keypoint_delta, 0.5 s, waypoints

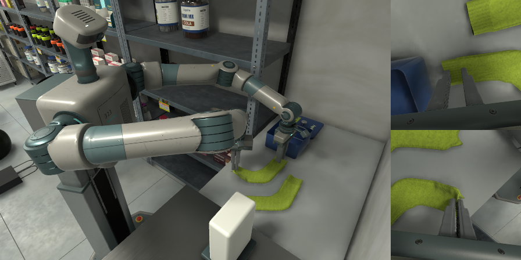R 139 756 757, 0 100 0, -99 0 15, 4. L 367 789 835, 0 100 0, -70 0 -71, 24. Base. Camera 819, -3 59 81, 100 5 0

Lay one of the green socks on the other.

R500500500505500499496500500 L499518500501501500501500499 B500500500
